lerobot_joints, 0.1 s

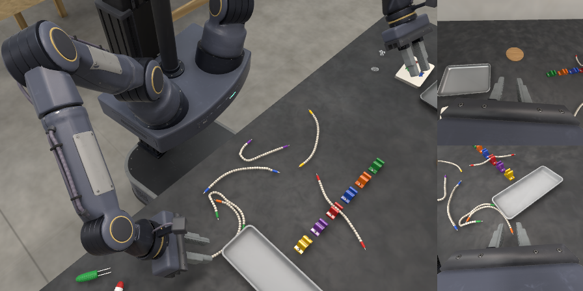R joints 61 21 23 91 23 58 77, 459 -423 56, 46 50 -74, 74 -67 0, 26. L joints -22 23 -36 95 47 27 109, 616 242 147, 72 -27 -64, -35 -94 0, 27. Torso joints 373. Camera 640 -595 793, -35 44 -82, 79 61 -1
{"right_j1.pos": 60.7, "right_j2.pos": 21.2, "right_j3.pos": 23.1, "right_j4.pos": 91.0, "right_j5.pos": 22.8, "right_j6.pos": 58.1, "right_j7.pos": 76.8, "right_grip.pos": 24, "left_j1.pos": -22.2, "left_j2.pos": 22.6, "left_j3.pos": -36.2, "left_j4.pos": 94.6, "left_j5.pos": 46.7, "left_j6.pos": 27.2, "left_j7.pos": 109.5, "left_grip.pos": 24, "t1.pos": 372.8}

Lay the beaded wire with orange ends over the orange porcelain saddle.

{"right_j1.pos": 60.5, "right_j2.pos": 23.4, "right_j3.pos": 23.5, "right_j4.pos": 92.1, "right_j5.pos": 22.3, "right_j6.pos": 55.1, "right_j7.pos": 76.2, "right_grip.pos": 16, "left_j1.pos": -22.2, "left_j2.pos": 22.6, "left_j3.pos": -36.2, "left_j4.pos": 94.7, "left_j5.pos": 46.8, "left_j6.pos": 27.1, "left_j7.pos": 109.4, "left_grip.pos": 24, "t1.pos": 373.3}
